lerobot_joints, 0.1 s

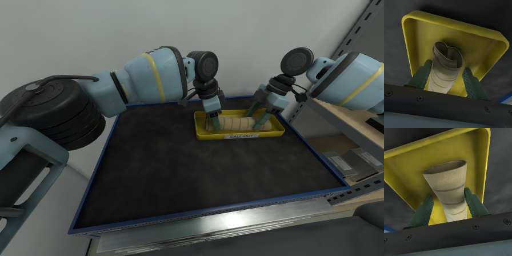R joints 116 56 -81 94 107 -90 -46, 519 -285 27, -7 32 -95, -99 8 10, 60. L joints 123 -6 -91 59 108 -77 -31, 531 -145 27, -7 -31 -95, 100 -8 -5, 60. Torso joints 407. Base. Camera 193 -10 354, 69 -9 -72, -13 -99 0
{"right_j1.pos": 115.8, "right_j2.pos": 56.2, "right_j3.pos": -81.2, "right_j4.pos": 93.5, "right_j5.pos": 107.2, "right_j6.pos": -89.9, "right_j7.pos": -45.7, "right_grip.pos": 55, "left_j1.pos": 122.7, "left_j2.pos": -6.5, "left_j3.pos": -91.1, "left_j4.pos": 58.5, "left_j5.pos": 107.6, "left_j6.pos": -77.1, "left_j7.pos": -30.6, "left_grip.pos": 55, "t1.pos": 406.8, "forward.pos": 0.0, "left.pos": 0.0, "turn_left.pos": 0.0}

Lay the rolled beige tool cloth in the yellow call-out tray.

{"right_j1.pos": 116.8, "right_j2.pos": 54.7, "right_j3.pos": -80.6, "right_j4.pos": 90.9, "right_j5.pos": 107.5, "right_j6.pos": -91.4, "right_j7.pos": -46.3, "right_grip.pos": 60, "left_j1.pos": 123.2, "left_j2.pos": -7.6, "left_j3.pos": -90.1, "left_j4.pos": 54.9, "left_j5.pos": 108.0, "left_j6.pos": -78.7, "left_j7.pos": -32.7, "left_grip.pos": 60, "t1.pos": 406.9, "forward.pos": 0.1, "left.pos": 0.0, "turn_left.pos": 0.0}
